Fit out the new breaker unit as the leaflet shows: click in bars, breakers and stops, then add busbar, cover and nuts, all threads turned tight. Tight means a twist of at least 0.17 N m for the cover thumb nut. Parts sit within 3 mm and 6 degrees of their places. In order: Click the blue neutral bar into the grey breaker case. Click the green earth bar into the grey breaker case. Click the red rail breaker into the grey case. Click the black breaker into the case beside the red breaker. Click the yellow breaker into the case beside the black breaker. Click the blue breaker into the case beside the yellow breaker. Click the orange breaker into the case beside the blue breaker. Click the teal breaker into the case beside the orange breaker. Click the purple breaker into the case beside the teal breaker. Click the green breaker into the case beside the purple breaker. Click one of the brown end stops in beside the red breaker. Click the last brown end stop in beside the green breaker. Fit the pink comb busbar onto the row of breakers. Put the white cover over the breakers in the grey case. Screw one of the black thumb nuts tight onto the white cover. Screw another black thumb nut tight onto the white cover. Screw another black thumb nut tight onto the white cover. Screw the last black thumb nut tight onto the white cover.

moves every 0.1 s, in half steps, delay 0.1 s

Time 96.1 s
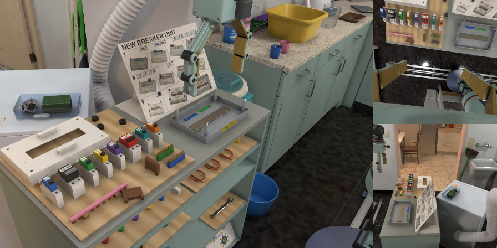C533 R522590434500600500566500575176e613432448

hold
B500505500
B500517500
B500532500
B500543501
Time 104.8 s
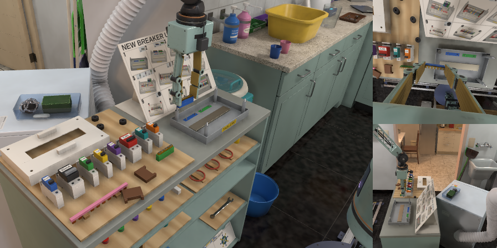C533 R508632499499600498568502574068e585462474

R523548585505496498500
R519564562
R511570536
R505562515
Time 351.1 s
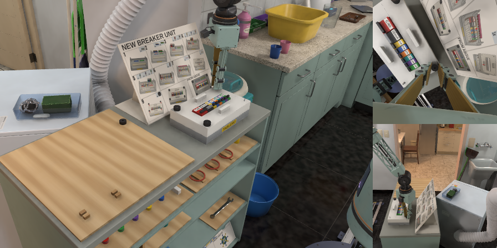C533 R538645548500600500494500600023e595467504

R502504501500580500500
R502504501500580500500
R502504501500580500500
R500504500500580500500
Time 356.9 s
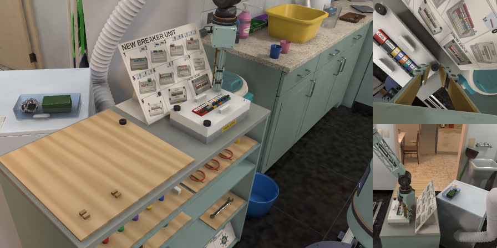C533 R538646549500600500485500599033e595468504

R500500500500422500500
R500500500500422500500
R500500500500420500500
R500500500500420500500
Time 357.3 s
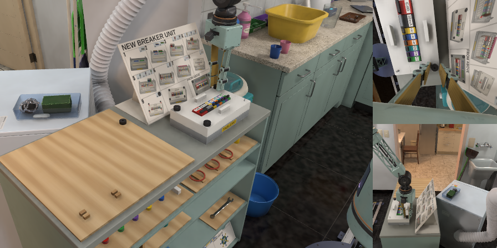C533 R538646549500600500431500573033e594468504

R500500500500422500500
R500500500500422500500
R500500500500420500500
R500500500500422500500
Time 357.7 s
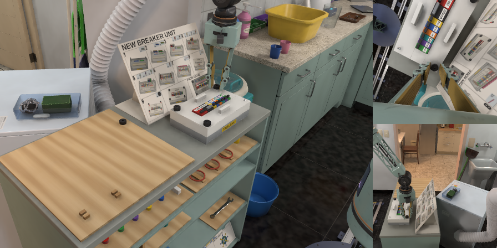C533 R538646549500600500402500519033e594468504

R500500500500422500500
R500500500500424500500
R500500500500432500500
R500500500500444500500
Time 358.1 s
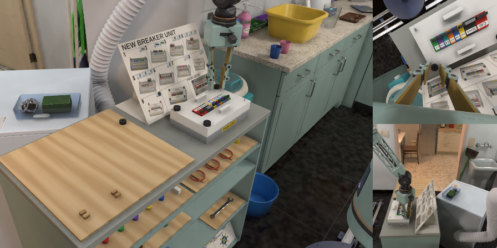C533 R538646549500600500408500461033e594468504

R500500500499460502500
R500500500499476502480
hold
hold
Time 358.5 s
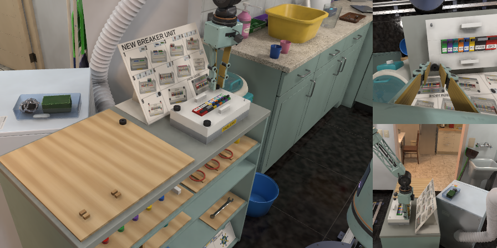C533 R538646549500600500421500438033e595468504

hold
R500500500500500500500
hold
hold
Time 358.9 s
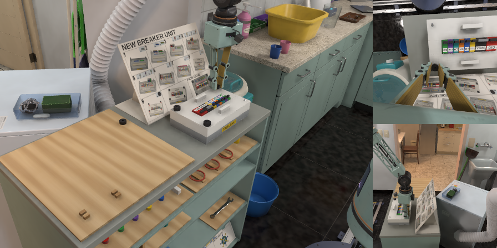C533 R538646549500600500421500438023e595468504

hold
R500500500500534500500
R500500500500568500500
R500500500500580500500
R500500500500580500500
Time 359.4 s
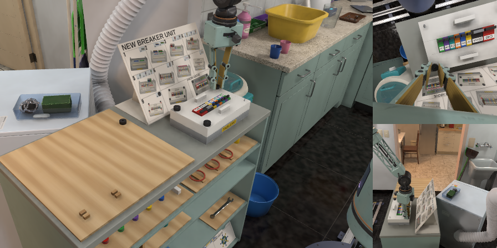C533 R538646549500600500405500468023e595468504

R500500500500578500500
R500500500500578500500
R500500500500580500500
R500500500500580500500
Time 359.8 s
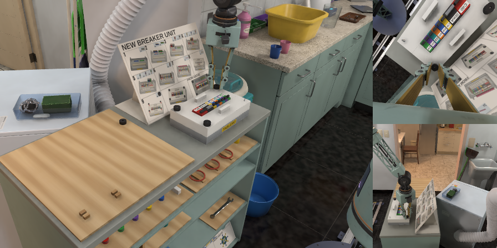C533 R538646549500600500404500528023e595468504

R500500500500578500500
R500500500500578500500
R498500499500580500500
R498500499500578500500
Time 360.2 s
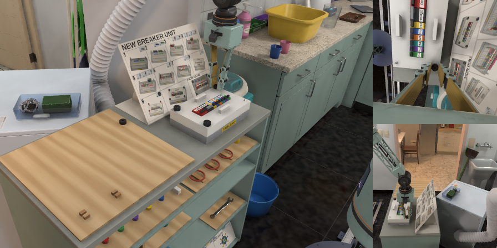C533 R538646549500600500438500578023e594468504

R500500500500578500500
R500500500499580502500
R500500500500580500500
R497500501500578500500
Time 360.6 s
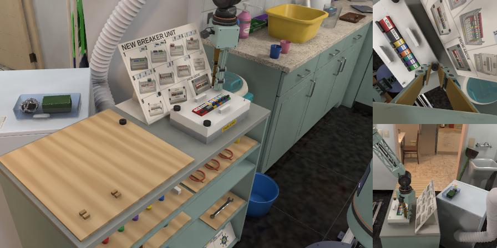C533 R538646549500600500494500600023e594468504

R497500501500578500500
R499500502499580502500
R499500502500580500500
R499500502500578500500
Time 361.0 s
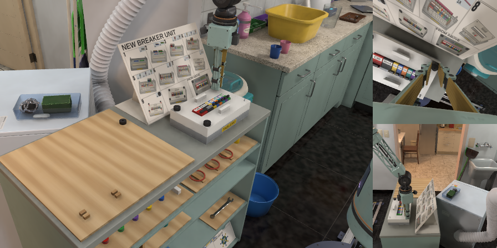C533 R538646548500600500553500585023e594468504

R497500501502578501500
R499500502502580501500
R499500502500580500500
R499500502500578500500
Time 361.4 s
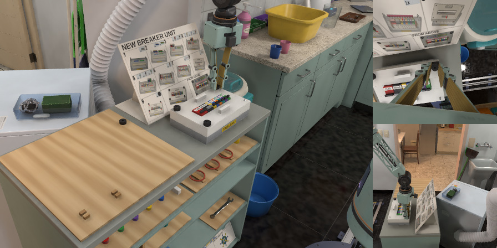C533 R538646548500600500592500539023e594468504

R499500502502578501500
R499500502502580501500
R499500502500580500500
R499500502499578502500
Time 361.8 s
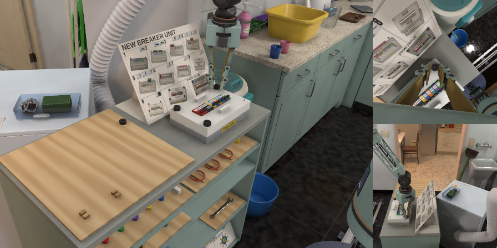C533 R538646548500600500598500479023e594468504

R499500502500578500500
R499500502500578500500
R499500502502580501500
R499500502500580500500
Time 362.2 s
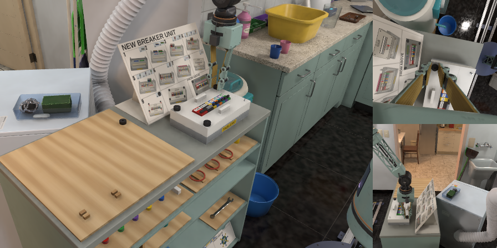C533 R538646548500600500568500427023e594468504

R500500500500578500500
R500500500502578501500
R500500500500580500500
R502500501500576500500
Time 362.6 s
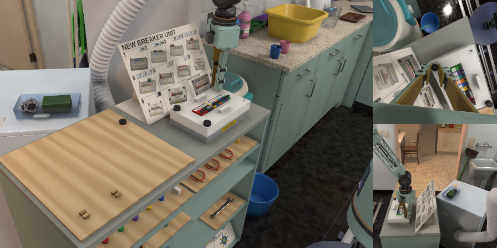C533 R538646549500600500514500401023e594468504

R500500500502568501500
R500500500500556500500
R500500500500540500500
R500500500502524501510
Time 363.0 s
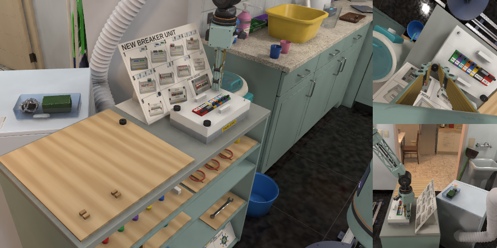C533 R538646549500600500466500406023e594468504

R500500500500510500509
hold
hold
hold
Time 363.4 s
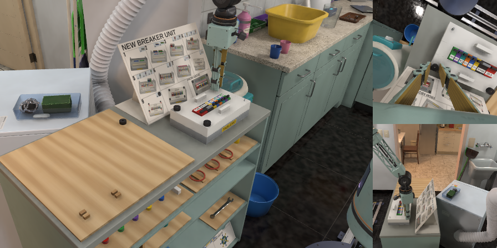C533 R538646549500600500459500409034e594468504

hold
hold
hold
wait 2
R500500500500466500500
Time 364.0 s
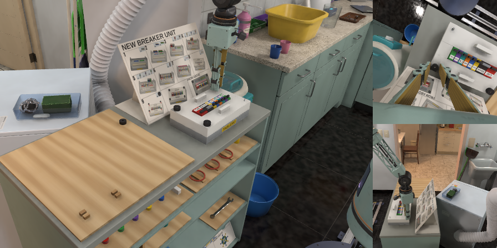C533 R538646549500600500459500409033e594468504

R500500500500432500500
R500500500500420500500
R500500500500420500500
R500500500500422500500
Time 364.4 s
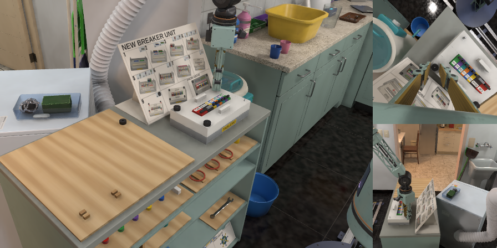C533 R538646549500600500507500400033e594468504

R500500500500422500500
R500500500500420500500
R500500500500420500500
R500500500500422500500
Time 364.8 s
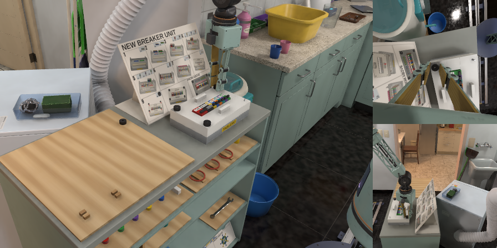C533 R538646549500600500563500423033e594468504

R500500500500422500500
R500500500500422500500
R500500500500422500500
R500500500500420500500
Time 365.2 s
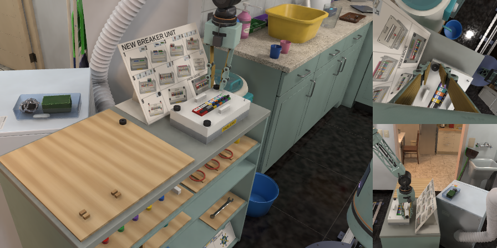C533 R538646549500600500596500473033e594468504

R500500500500420500500
R500500500500422500500
R500500500500422500500
R500500500500422500500
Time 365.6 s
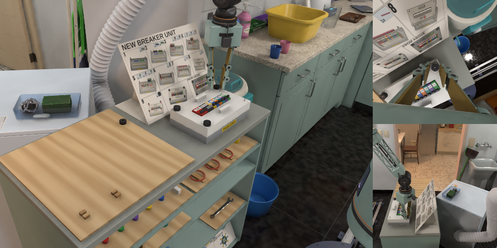C533 R538646549500600500597500526033e594468504

R500500500500422500500
R500500500500420500500
R500500500500420500500
R500500500500422500500
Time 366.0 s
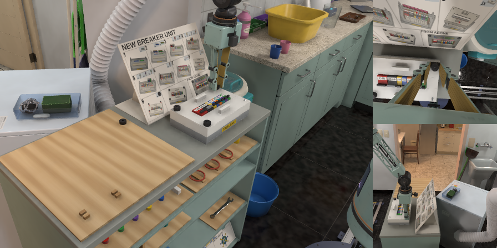C533 R538646548500600500558500582033e594468504

R500500500500422500500
R500500500500420500500
R502500501500420500500
R502500501500422500500
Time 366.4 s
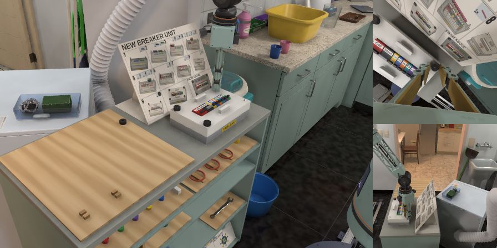C533 R538646548500600500500500600033e594468504

R500500500500422500500
R500500500500422500500
R500500500502422501500
R500500500502422501500
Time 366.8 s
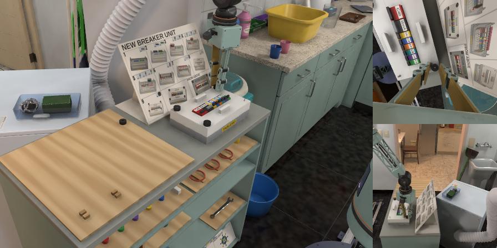C533 R538646549500600500443500582033e595468504

R500500500500420500500
R499500502500420500500
R500500500500422500500
R500500500500422500500
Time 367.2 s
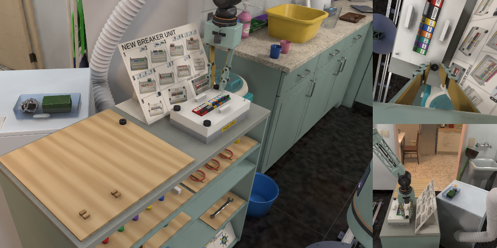C533 R538646549500600500406500534033e595468504

R500500500500422500500
R500500500500422500500
R500500500500424500500
R500500500500432500500
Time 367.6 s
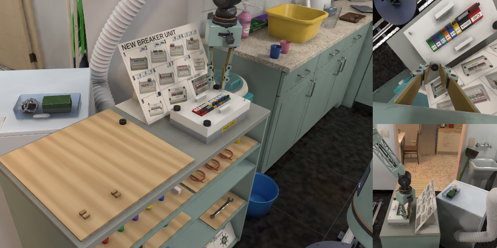C533 R538646549500600500403500475033e594468504

R500500500500444500500
R500500500500460500500
R500500500500476500480
hold
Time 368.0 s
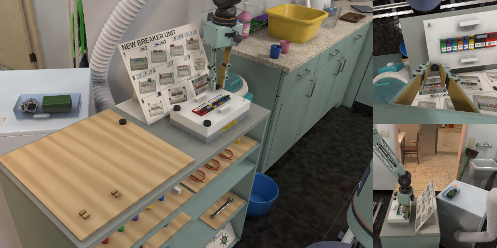C533 R538646549500600500420500440033e594468504

hold
hold
R500500500500500500500
hold
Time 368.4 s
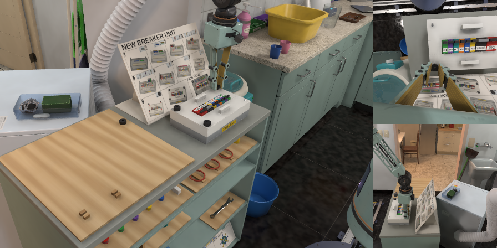C533 R538646549500600500421500438023e594468504

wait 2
R500500500500534500500
R500500500500568500500
R500500500500580500500
R500500500500580500500
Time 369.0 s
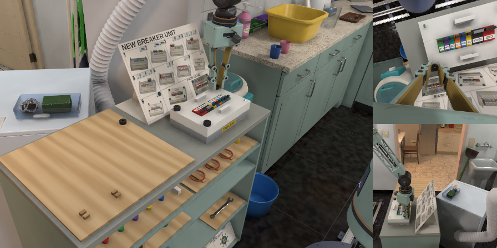C533 R538646549500600500405500468023e594468504

R500500500500578500500
R500500500500578500500
R500500500500580500500
R500500500500580500500
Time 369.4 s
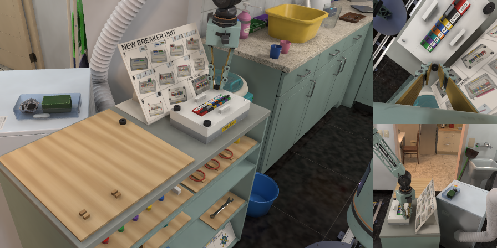C533 R538646549500600500404500528023e595468504

R500500500500578500500
R500500500500578500500
R500500500500580500500
R500500500500580500500
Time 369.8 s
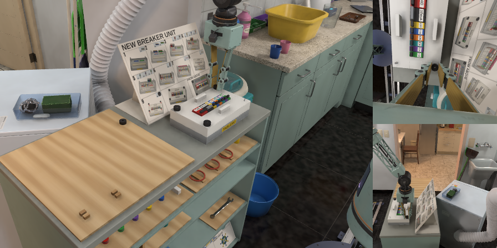C533 R538646549500600500438500578023e594468504

R498500499500578500500
R498500499500578500500
R500500500500580500500
R499500502500580500500
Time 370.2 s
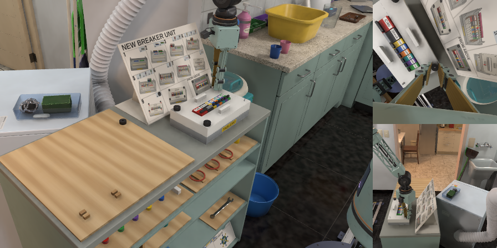C533 R538646549500600500494500600023e594468504

R499500502500578500500
R499500502500578500500
R498500499500580500500
R499500502500580500500
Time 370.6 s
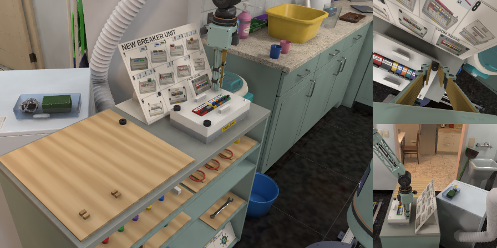C533 R538646548500600500553500585023e594468504

R499500502499578502500
R499500502499578502500
R499500502500578500500
R499500502500580500500
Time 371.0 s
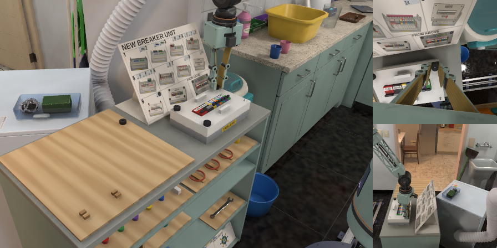C533 R538646548500600500592500539023e594468504

R499500502500580500500
R499500502500578500500
R499500502500578500500
R499500502500580500500
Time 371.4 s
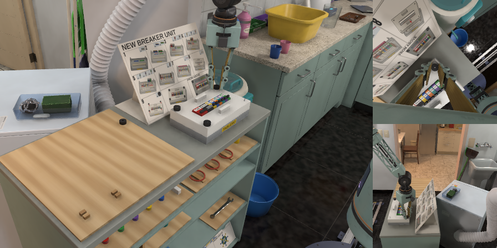C533 R538646548500600500598500480023e594468504

R499500502500580500500
R499500502500578500500
R499500502500578500500
R500500500500580500500
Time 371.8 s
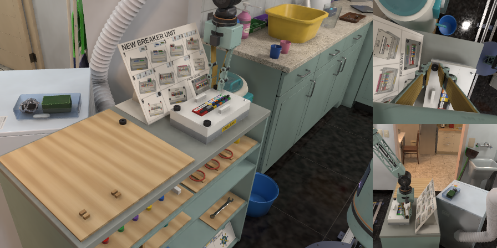C533 R538646548500600500574500432023e594468504

R500500500500580500500
R500500500500578500500
R500500500500578500500
R500500500500576500500
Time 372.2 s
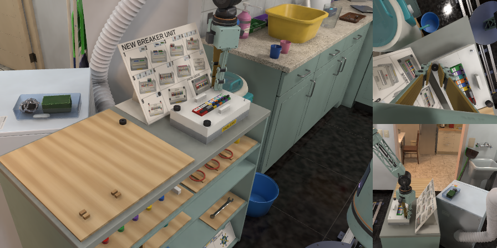C533 R538646549500600500514500401023e594468504

R500500500500568500500
R500500500500556500500
R500500500500540500500
R500500500500524500510
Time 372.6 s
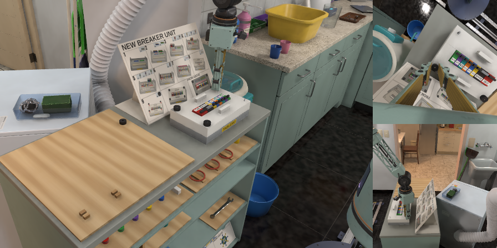C533 R538646549500600500466500406023e594468504

R500500500500510500509
hold
hold
hold
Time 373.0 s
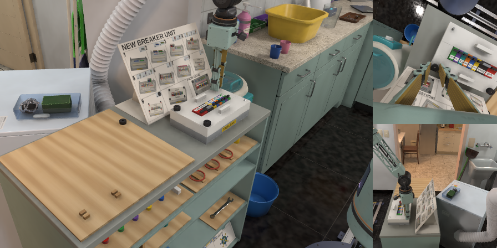C533 R538646549500600500459500409034e594468504

hold
hold
hold
R500500500500466500500
R500500500500432500500
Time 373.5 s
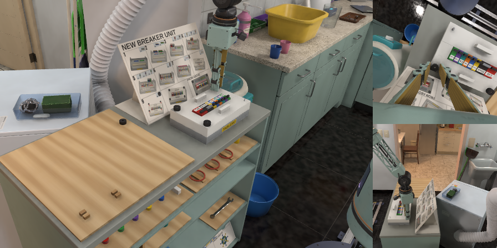C533 R538646549500600500469500405033e594468504

R500500500500420500500
R500500500500420500500
R500500500500422500500
R500500500500422500500
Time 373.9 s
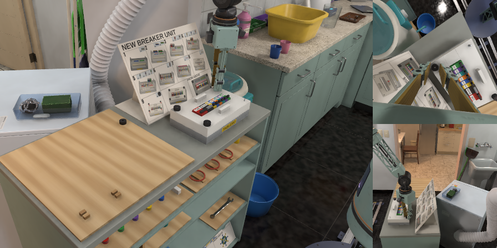C533 R538646549500600500529500404033e594468504

R500500500500420500500
R500500500500420500500
R500500500500422500500
R500500500500422500500
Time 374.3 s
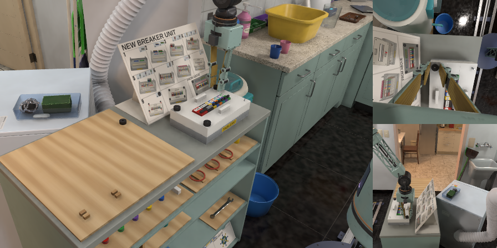C533 R538646548500600500579500439033e594468504

R500500500500422500500
R500500500500422500500
R500500500500420500500
R500500500500420500500
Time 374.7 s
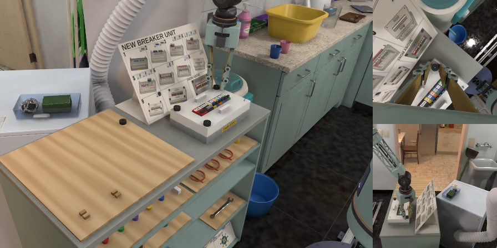C533 R538646548500600500600500496033e594468504

R500500500500422500500
R500500500500422500500
R502500501500420500500
R502500501500420500500
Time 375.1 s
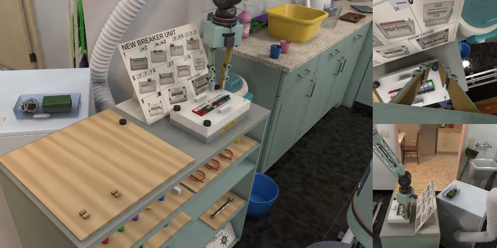C533 R538646549500600500584500554033e594468505

R500500500500422500500
R500500500502422501500
R500500500502422501500
R500500500500420500500
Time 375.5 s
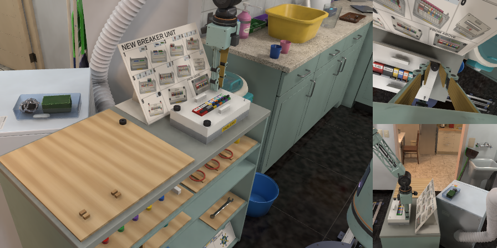C533 R538646548500600500538500592033e595468504

R497500501500420500500
R500500500500422500500
R500500500500422500500
R500500500500422500500
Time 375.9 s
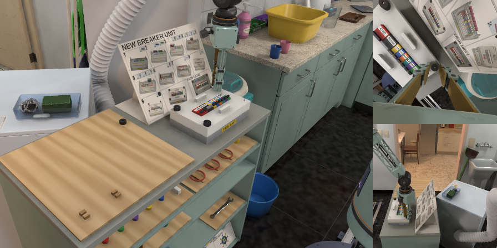C533 R538646549500600500478500598033e594468505

R500500500500420500500
R500500500500420500500
R500500500500422500500
R500500500502422501500
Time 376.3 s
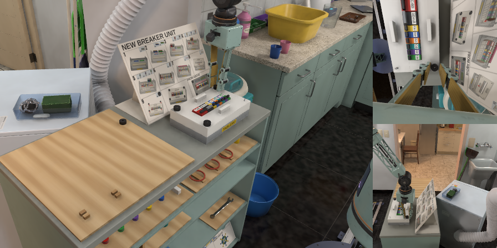C533 R538646549500600499426500567033e594468505

R500500500502422501500
R500500500500422500500
R500500500500420500500
R500500500500420500500
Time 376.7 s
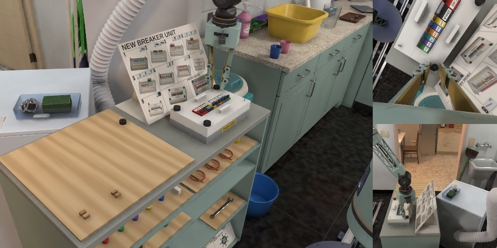C533 R538646549500600500401500512033e594468504

R500500500500422500500
R500500500500424500500
R500500500500432500500
R500500500500444500500
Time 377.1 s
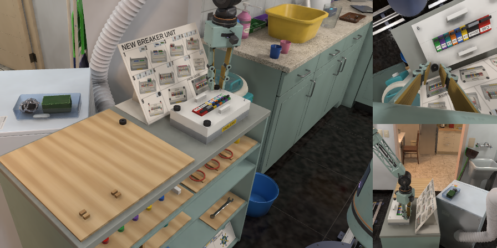C533 R538646549500600500410500456033e594468504

R500500500500460500500
R500500500500476500480
R500500500
hold
